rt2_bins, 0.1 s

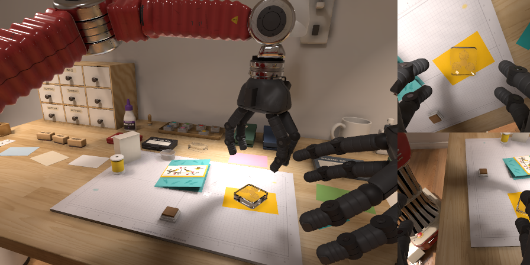R 553 33 145, -59 60 -53, 71 70 0, 126, tips 18 -74 147, 18 74 147, -18 74 147, -18 -74 147. L 626 213 108, 0 0 -100, 27 -96 0, 80, tips 18 48 147, 18 -48 147, -18 -48 147, -18 48 147. Camera 318 -121 305, 44 83 -33, 89 -46 2

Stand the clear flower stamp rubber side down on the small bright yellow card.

1 128 128 128 128 128 128 0 128 128 128 128 128 128 128 128 128 128 128 128 128 128 128 128 128 128 93 128 128 128 128 128 128 128 128 128 128 128 128
